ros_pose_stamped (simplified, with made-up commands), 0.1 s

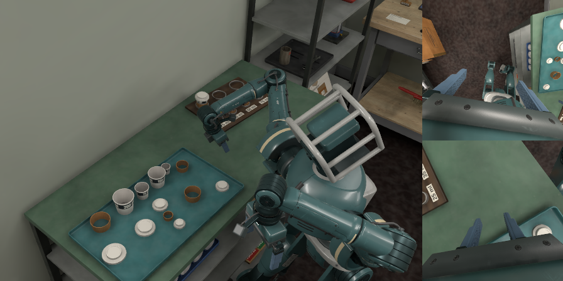R 120 -507 95, -39 -3 -92, -6 100 -1, 49. L 377 176 428, 0 0 -100, 0 -100 0, 110. Base. Camera 820 736 1422, -34 -66 -67, -90 44 2
right_pose: {position: {x: 0.1199, y: -0.5074, z: 0.0952}, orientation: {x: 0.026, y: -0.980, z: 0.011, w: 0.197}}
right_gripper: {position: 0.0486}
left_pose: {position: {x: 0.3774, y: 0.1759, z: 0.4284}, orientation: {x: -1.000, y: 0.000, z: -0.001, w: 0.000}}
left_gripper: {position: 0.1100}
base: {forward: 0.0000, left: 0.0000, turn_left: 0.000}

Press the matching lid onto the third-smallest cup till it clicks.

right_pose: {position: {x: 0.1463, y: -0.4580, z: 0.0931}, orientation: {x: 0.006, y: -0.978, z: 0.003, w: 0.211}}
left_pose: {position: {x: 0.3775, y: 0.1758, z: 0.4282}, orientation: {x: -1.000, y: 0.000, z: -0.001, w: 0.000}}
base: {forward: -0.0003, left: 0.0000, turn_left: 0.000}
